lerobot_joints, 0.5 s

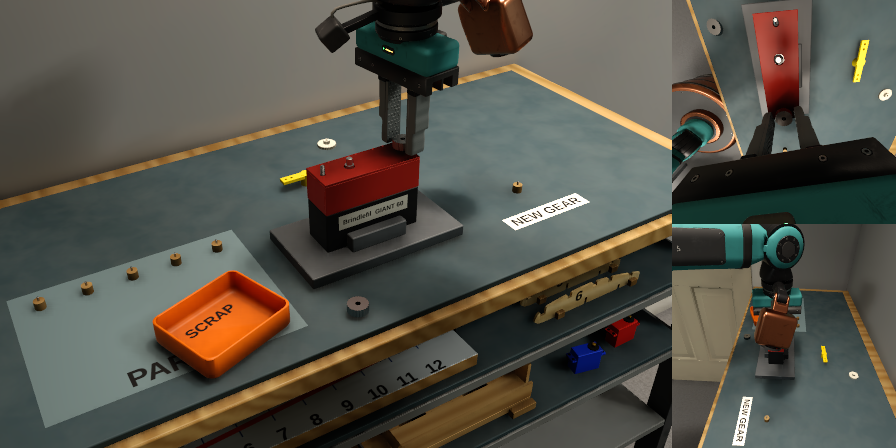R joints -32 8 87 0 84 111, 637 360 131, 0 0 -100, 98 19 0, 29. Camera 6 755 520, 74 -36 -56, -45 -89 -2
{"j1.pos": -32.0, "j2.pos": 7.8, "j3.pos": 87.4, "j4.pos": -0.2, "j5.pos": 84.4, "j6.pos": 110.9, "grip.pos": 26}

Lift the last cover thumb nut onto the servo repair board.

{"j1.pos": -32.1, "j2.pos": 7.8, "j3.pos": 87.3, "j4.pos": -0.2, "j5.pos": 84.5, "j6.pos": 90.9, "grip.pos": 16}
